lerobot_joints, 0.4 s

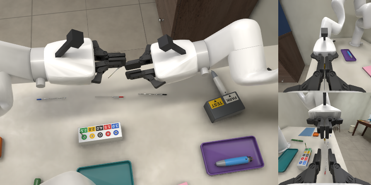R joints 7 27 32 122 105 55 -154, 415 156 177, -10 98 -14, 99 10 3, 18. L joints -26 -2 5 147 74 93 -148, 408 203 234, 10 -99 -12, -99 -10 -4, 3. Camera 77 166 768, 42 -2 -91, -5 -100 0
{"right_j1.pos": 6.9, "right_j2.pos": 27.1, "right_j3.pos": 32.4, "right_j4.pos": 121.9, "right_j5.pos": 105.4, "right_j6.pos": 55.0, "right_j7.pos": -153.5, "right_grip.pos": 20, "left_j1.pos": -26.0, "left_j2.pos": -2.5, "left_j3.pos": 5.5, "left_j4.pos": 147.3, "left_j5.pos": 74.2, "left_j6.pos": 92.6, "left_j7.pos": -148.3, "left_grip.pos": 3}

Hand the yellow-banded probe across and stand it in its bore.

{"right_j1.pos": 7.1, "right_j2.pos": 27.1, "right_j3.pos": 32.5, "right_j4.pos": 121.7, "right_j5.pos": 105.5, "right_j6.pos": 54.8, "right_j7.pos": -153.4, "right_grip.pos": 20, "left_j1.pos": -25.8, "left_j2.pos": -2.3, "left_j3.pos": 5.7, "left_j4.pos": 147.5, "left_j5.pos": 74.5, "left_j6.pos": 92.3, "left_j7.pos": -148.4, "left_grip.pos": 0}
